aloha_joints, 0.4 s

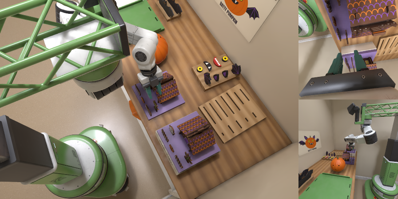R joints -98 77 115 142 -80 -67 46, 516 4 186, 1 -42 -91, 100 1 0, 37. Torso joints 570. Base. Camera 331 -334 1076, 16 33 -93, 90 -43 0
[-1.708, 1.349, 2.004, 2.472, -1.403, -1.171, 0.802, 0.39, 0.570, 0.000, 0.000, 0.000]

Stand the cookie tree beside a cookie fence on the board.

[-1.667, 1.416, 1.828, 2.547, -1.552, -1.216, 0.711, 0.50, 0.570, 0.000, 0.000, 0.000]
